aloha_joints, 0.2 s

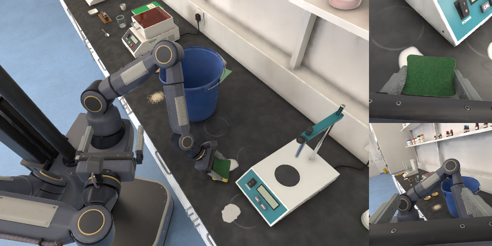R joints 15 7 16 99 61 98 81, 342 -79 505, -27 96 -7, 96 26 -11, 110. L joints 10 59 22 109 46 -44 116, 566 112 29, 65 0 -76, -1 -100 -1, 77. Torso joints 554. Camera 634 -352 962, -23 56 -79, 96 24 -11
[0.169, 1.031, 0.392, 1.898, 0.800, -0.767, 2.029, 0.70, 0.259, 0.119, 0.271, 1.723, 1.068, 1.713, 1.418, 1.00, 0.554]

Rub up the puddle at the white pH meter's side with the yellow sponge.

[0.172, 1.054, 0.389, 1.882, 0.783, -0.769, 2.034, 0.69, 0.259, 0.121, 0.271, 1.722, 1.067, 1.714, 1.418, 1.00, 0.554]
